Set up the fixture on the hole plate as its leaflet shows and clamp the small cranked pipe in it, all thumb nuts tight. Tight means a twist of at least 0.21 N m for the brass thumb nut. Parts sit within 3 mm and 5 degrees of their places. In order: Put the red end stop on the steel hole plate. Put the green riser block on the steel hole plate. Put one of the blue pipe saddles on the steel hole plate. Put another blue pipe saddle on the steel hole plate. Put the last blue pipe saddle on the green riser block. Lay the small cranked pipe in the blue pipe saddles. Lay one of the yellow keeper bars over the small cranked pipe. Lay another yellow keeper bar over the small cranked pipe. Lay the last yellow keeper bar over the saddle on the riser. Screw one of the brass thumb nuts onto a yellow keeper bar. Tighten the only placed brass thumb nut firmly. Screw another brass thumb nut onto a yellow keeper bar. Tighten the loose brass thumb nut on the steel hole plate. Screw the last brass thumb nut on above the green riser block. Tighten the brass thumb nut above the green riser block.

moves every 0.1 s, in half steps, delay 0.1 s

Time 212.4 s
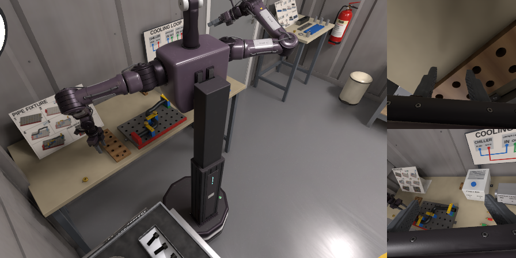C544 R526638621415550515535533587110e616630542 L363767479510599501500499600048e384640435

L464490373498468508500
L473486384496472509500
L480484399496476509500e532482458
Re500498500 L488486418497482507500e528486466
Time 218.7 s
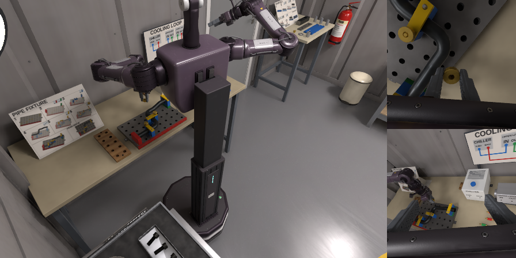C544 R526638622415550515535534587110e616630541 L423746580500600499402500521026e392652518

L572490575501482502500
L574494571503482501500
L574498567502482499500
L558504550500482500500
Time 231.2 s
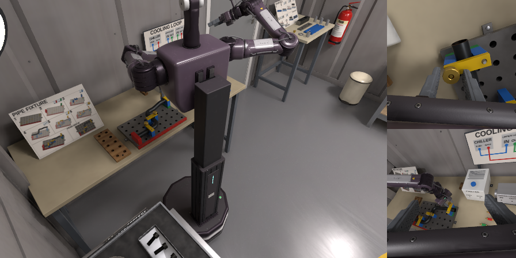C544 R526638622415550515535533587110e616630541 L445752602500600500536500407037e421647541

L498498497500396500500
L500498496500394500500
L498498497500392500500
L498498497500392500500
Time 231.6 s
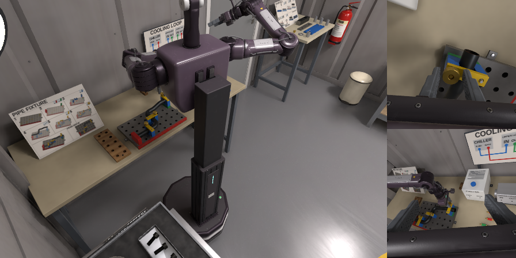C544 R526638622415550515535534587110e616630541 L445752602500600500589500455037e419652539

L500500496500392500500
L500500496500392500500
L501498497500392500500
L501498497500392500500
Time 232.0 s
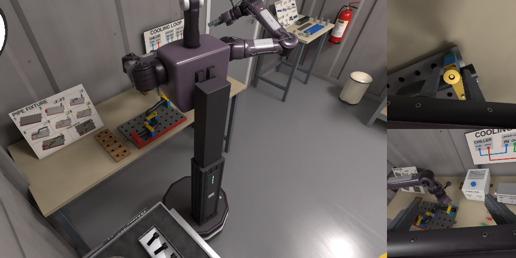C544 R526638622415550515535533587110e616630541 L445752602500600500589500546037e419659537

L500498496500392500500
L500498496500394500500
L500498496500394500500
L500500496500392500500
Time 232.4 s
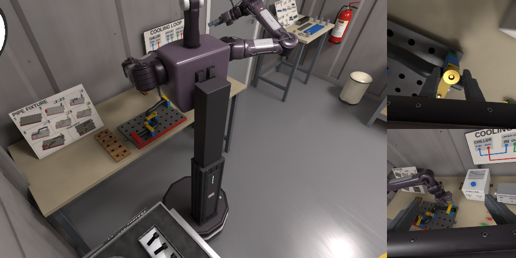C544 R526638622415550515535533587110e616630541 L445752602500600500526500597037e419664535

L500498496500392500500
L501498497498392501500
L501498497500392500500
L501498497500392500500e509508499
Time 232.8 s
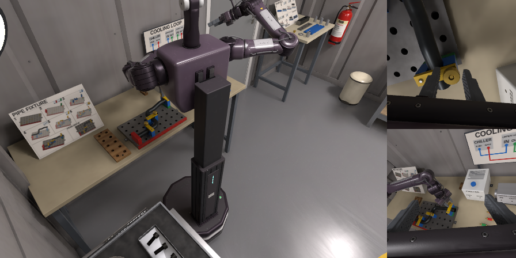C544 R526638622415550515535533587110e616630541 L445752602500600500445500584037e421668534

L498500494500392500500
L500498496500394500500
L500498496500394500500
L501498497500392500500
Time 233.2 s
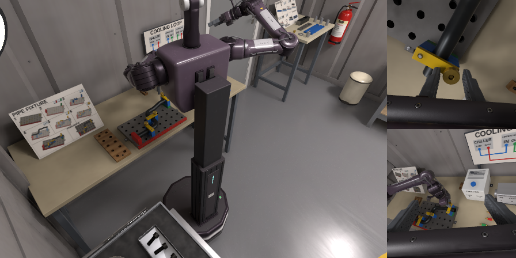C544 R526638622415550515535534587110e616630541 L445752602500600500404500526037e421670533

L500498496500392500500
L500498496500392500500
L501498497500392500500
L501498497500400500500
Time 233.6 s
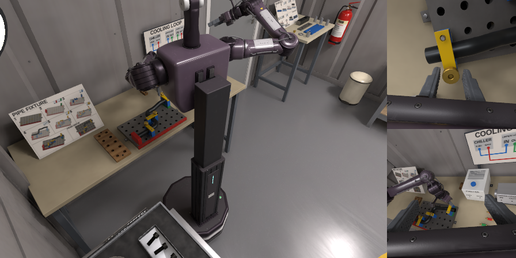C544 R526638622415550515535533587110e616630541 L445752602500600500422500437037e424674532

L500498496502440499500
L500500496502480499500
hold
L501498497500502500463
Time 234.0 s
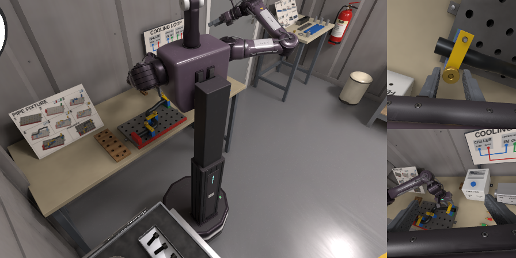C544 R526638622415550515535533587110e616630541 L445752602500600500451500413037e424676531

hold
hold
hold
hold
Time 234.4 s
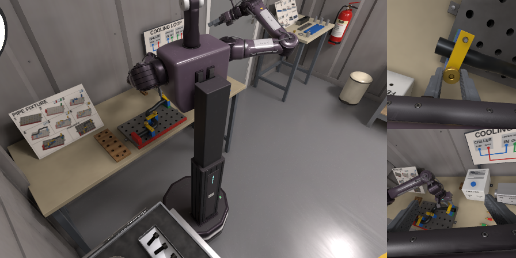C544 R526638622415550515535533587110e616630541 L445752602500600500450500413027e425675531

hold
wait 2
L500498496500546500500
L500498496500592500500
L500498496500606500500
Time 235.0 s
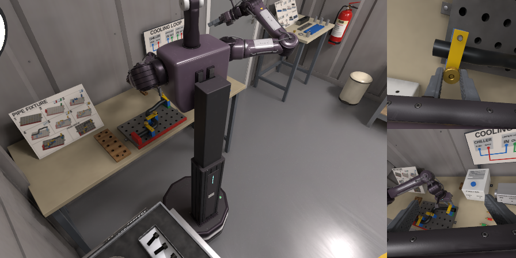C544 R526638622415550515535533587110e616630541 L445752602500600500430500428027e424675531

L500498496500606500500
L500498496500606500500
L500498496500608500500
L500498496500608500500
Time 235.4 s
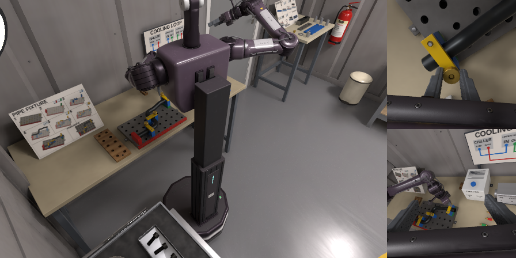C544 R526638622415550515535533587110e616630541 L445752602500600500401500513027e422671533

L500498496502608499500e492476510
L500498496502608499500
L500498496500608500500
L500498496501608502500
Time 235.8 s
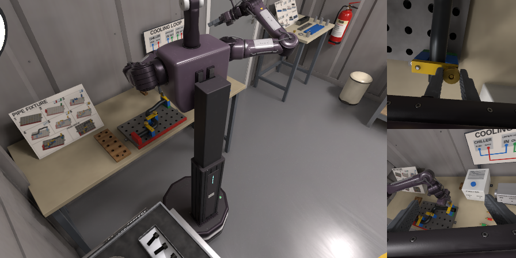C544 R526638622415550515535533587110e616630541 L445753602500600500443500582027e420666534

L500498496500608500500
L498498497500608500500
L498498497501606502500
L498498497500608500500
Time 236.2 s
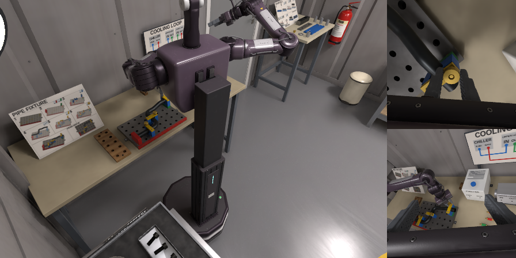C544 R526638622415550515535533587110e616630541 L445753602500600500523500597027e420662536

L498498497500608500500
L500498496502606499500
L500498496502608499500
L501498497501608502500
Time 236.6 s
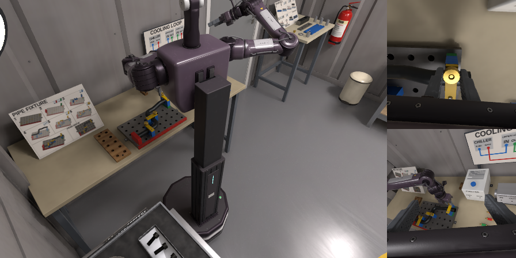C544 R526638622415550515535533587110e616630541 L445753602500600500582500557027e419659537

L501498497500608500500
L501498497500608500500
L501498497502608499500
L501498497502608499500
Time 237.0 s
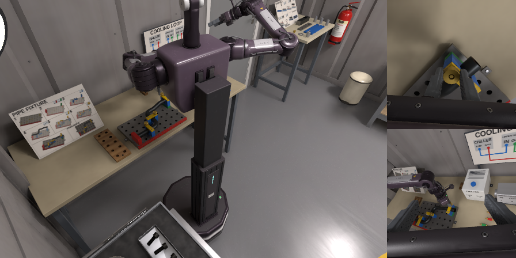C544 R526638622415550515535533587110e616630541 L445753602500600500595500467027e419653539

L500498496502608499500
L500498496500606500500
L500498496500600500510
L500498496500562500500
